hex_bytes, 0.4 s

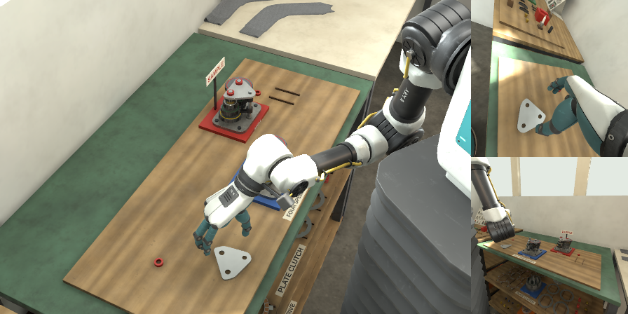R -16 970 724, -1 100 -1, -89 -2 -45, 82, tips 15 -2 124, 24 95 125, 6 96 126, -10 40 66, -21 39 60. Camera 1074, 0 70 71, 100 -1 0

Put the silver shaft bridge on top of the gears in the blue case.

81672C98B8067FD9EA258800800800800800800800800800800800800800800800
